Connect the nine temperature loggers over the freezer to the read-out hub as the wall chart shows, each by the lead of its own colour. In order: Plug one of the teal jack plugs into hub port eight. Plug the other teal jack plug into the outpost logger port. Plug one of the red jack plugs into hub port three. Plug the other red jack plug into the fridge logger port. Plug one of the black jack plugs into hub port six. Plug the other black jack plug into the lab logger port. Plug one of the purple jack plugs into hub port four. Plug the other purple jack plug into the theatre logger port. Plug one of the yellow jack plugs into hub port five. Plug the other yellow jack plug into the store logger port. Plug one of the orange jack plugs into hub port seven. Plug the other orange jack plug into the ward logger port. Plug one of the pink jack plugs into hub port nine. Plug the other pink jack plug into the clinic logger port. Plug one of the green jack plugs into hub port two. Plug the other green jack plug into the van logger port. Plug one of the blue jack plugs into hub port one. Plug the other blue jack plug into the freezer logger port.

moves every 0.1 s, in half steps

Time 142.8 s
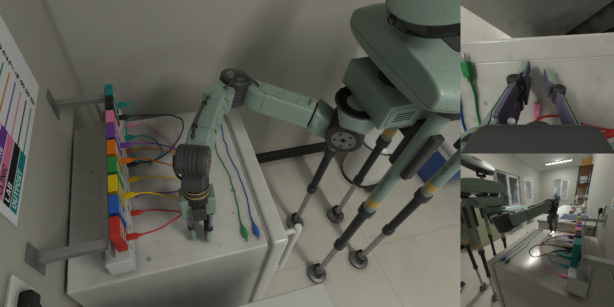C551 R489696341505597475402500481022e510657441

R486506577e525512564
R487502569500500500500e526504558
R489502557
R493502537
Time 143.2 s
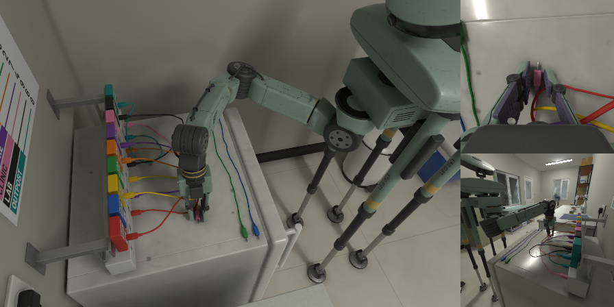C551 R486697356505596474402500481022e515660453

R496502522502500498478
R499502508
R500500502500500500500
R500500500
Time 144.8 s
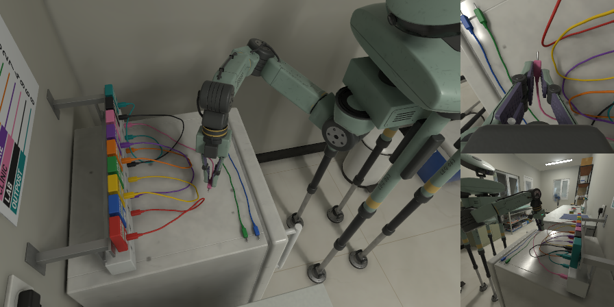C551 R495680377493596474403499523011e531649472

R496464597500570498500e575466557
R480470596500572498500e571466546
R472472596500574498500e566466537
R470474594500572500500e560468527
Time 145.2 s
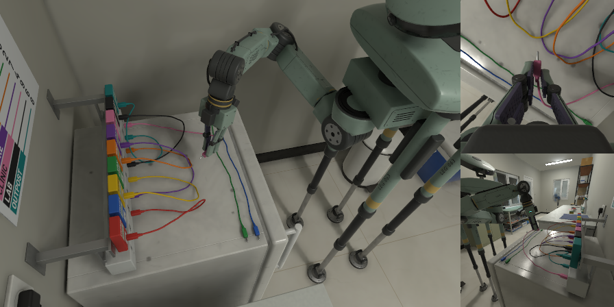C551 R492673397482597481428501570011e547642483

R465474589502570500500e550466517
R456474581502564500500e535464507
R438476560502550500500e506468491
R415480539500536500500e476474475
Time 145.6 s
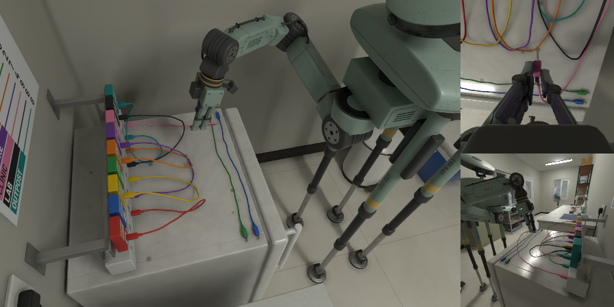C551 R483667414476597491467500594011e554635485

R392488510500518500500e445484457
R376494491502506502500e422492441
R374502478e418502436
R382510476e423504433
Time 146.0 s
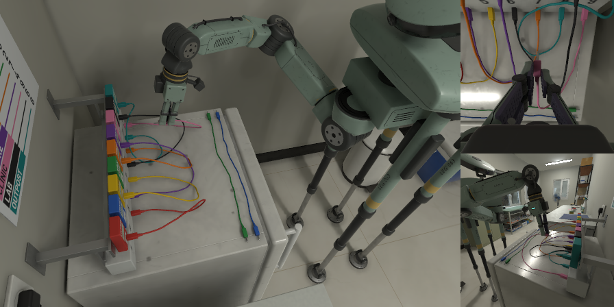C551 R458666415476597493476501597011e539633473

R401514475e436508439
R425512478e454508453
R450508485
R473506491
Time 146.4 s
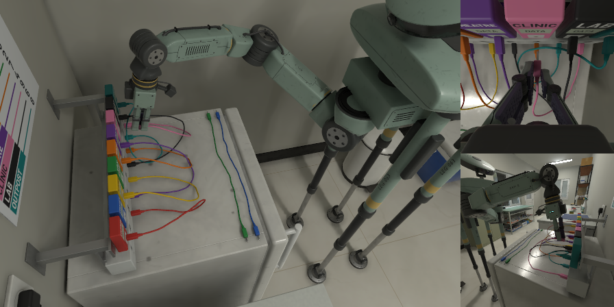C551 R441668411476597494476500597011e528635463

R489504496
hold
R500500498500500500500
R500500498
hold
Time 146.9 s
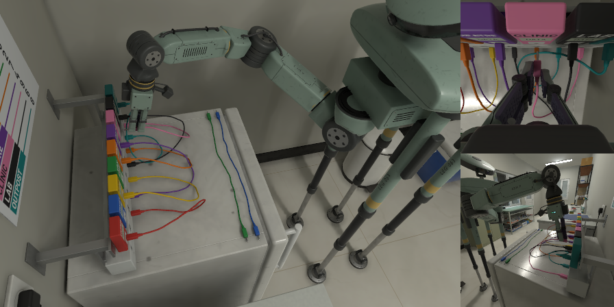C551 R440668410475597494476500597011e528635462

R493500497
R485500495
R479502494
R479502494
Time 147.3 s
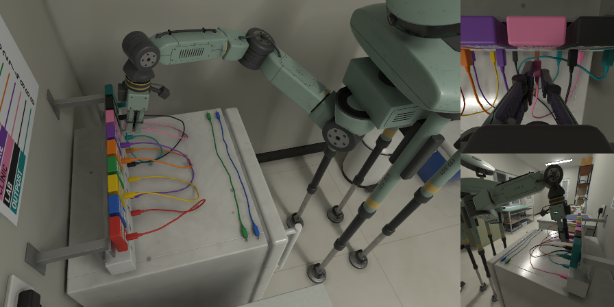C551 R437668409475597494475500597011e525636459

R481502494500500502500
R480502496499500504500
R483502495
R483504495
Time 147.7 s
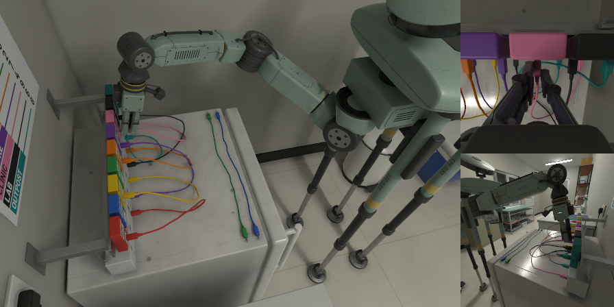C551 R435668408475597494475500597011e524636457

hold
R492502499499500504500
R498500502500500502500
R504500503500500500500
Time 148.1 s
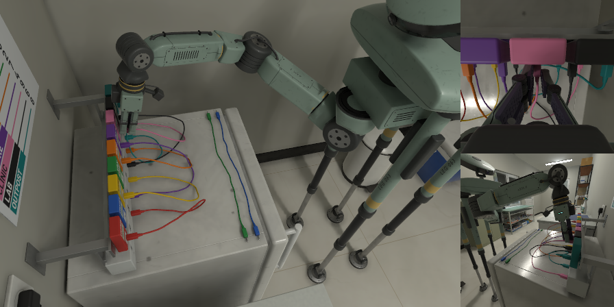C551 R434669408475596493475500597011e523636456

R504498503
hold
hold
R500500500500500500500
hold
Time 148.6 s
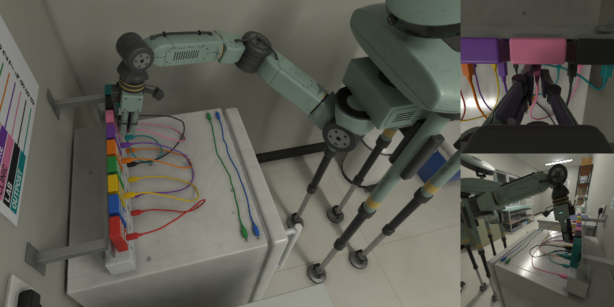C551 R434669408474596493475500597011e523637457

hold
hold
R502500500500500500511
hold
hold
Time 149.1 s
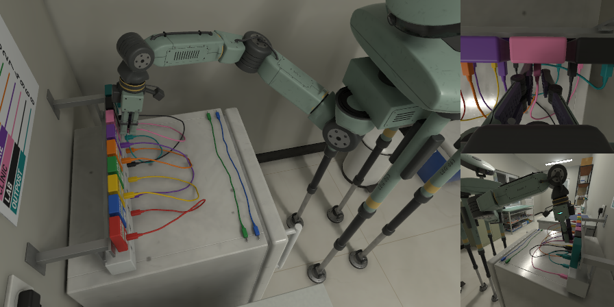C551 R434669408474596493475500597017e524637457

hold
R502496500
R506486503
R514476501500498498500
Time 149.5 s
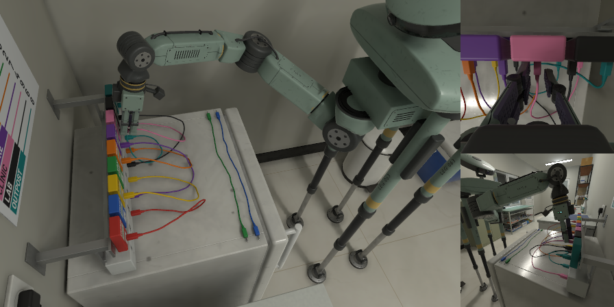C551 R434667408474596493475500597022e524636457

R528466491500494498500
R545466478500484500500
R567470458500472500500e521484520
R582478440500462500500e521488520
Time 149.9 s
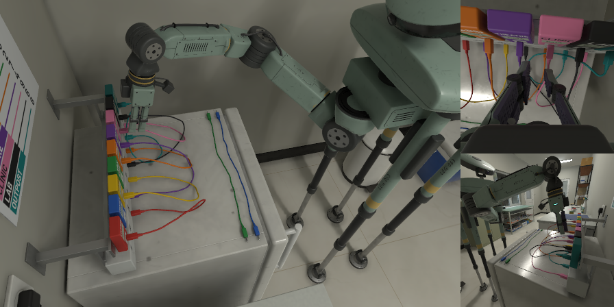C551 R444661404475596490464500593022e527633460

R593488426500456498500e515498517
R596498420500452498500e508506514
R599504415500448498500e501508506
R599508417500448498500e494512501
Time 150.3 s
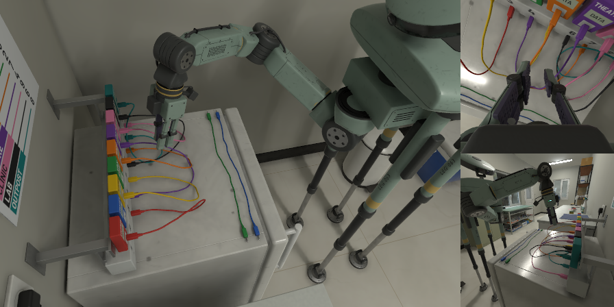C551 R464659387480596483434499575022e530633463

R599516417498448498500e487518495
R597528418498448498500e481524490
R592542422500448498500e476528485
R590550421500448498500e471534480
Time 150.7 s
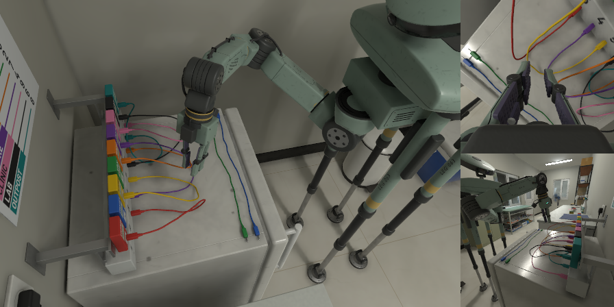C551 R485665370487597478411499545022e526637461

R590556421498448498500e468534474
R592560422498448498500e466534465
R590558421498448498500e463532457
R585554426500450498500e462532450
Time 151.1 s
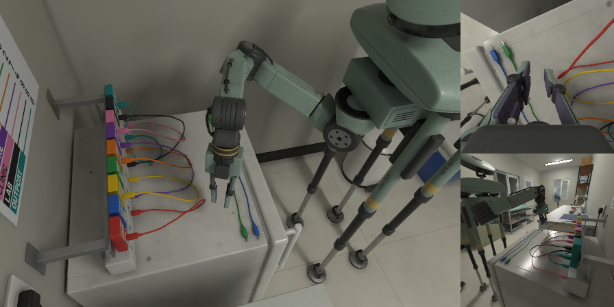C551 R504677353497597474400500509022e519644454

R578550433500456498500e465530449
R561540448500466500500e474522456
R541526465498476500500e483516470
R524514478498484500500e491508484
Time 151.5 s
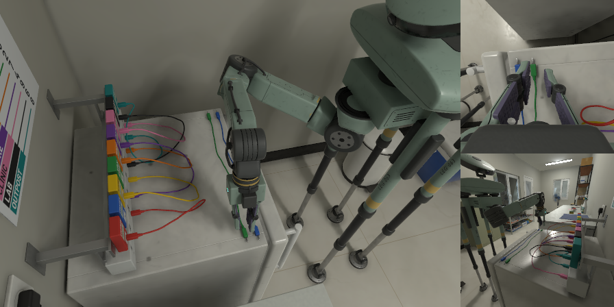C551 R518686342504597475402500482022e513649445

R510506492
hold
hold
R499508504500498498500
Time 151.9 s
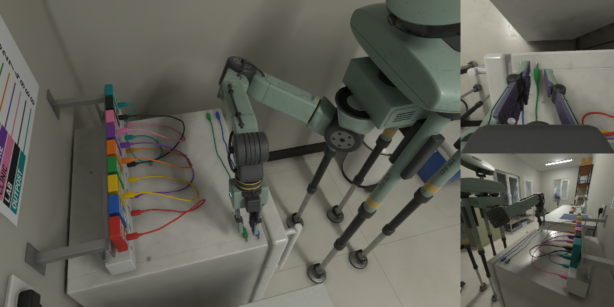C551 R519686340505597475402500479022e513649444

R499516508
R497528514500494500500
R497536518500492500500
R496540520500494500500
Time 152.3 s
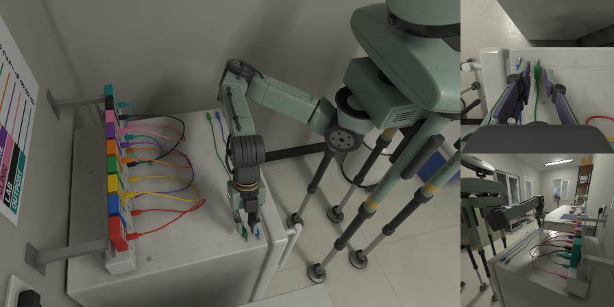C551 R519692343507597475403500475022e513653446

R497534516500496500500
R500524512
R499514506500500500478
hold
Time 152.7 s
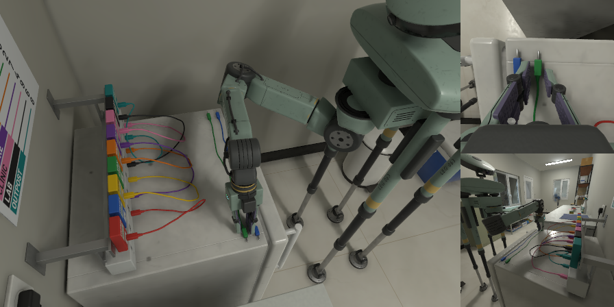C551 R518697346507597475404500473022e514657449

hold
hold
hold
hold
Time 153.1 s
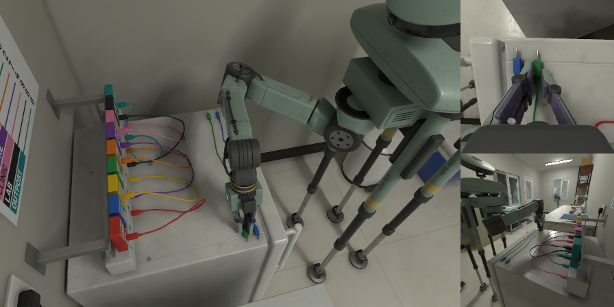C551 R518698346507597475404500474011e514657449

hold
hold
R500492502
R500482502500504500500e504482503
